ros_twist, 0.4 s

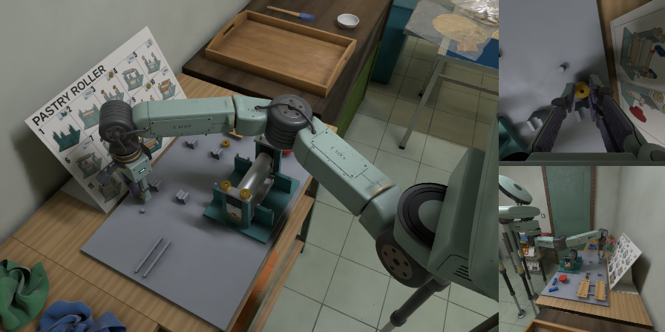R 854 54 45, 0 0 -100, 97 -26 0, 21. Camera 345 428 845, 29 -56 -77, -88 -47 0

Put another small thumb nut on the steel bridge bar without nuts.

twist: {linear: {x: -0.091, y: -0.088, z: 0.183}, angular: {x: 0.00, y: -0.01, z: 0.78}}
gripper: {position: 0.015}
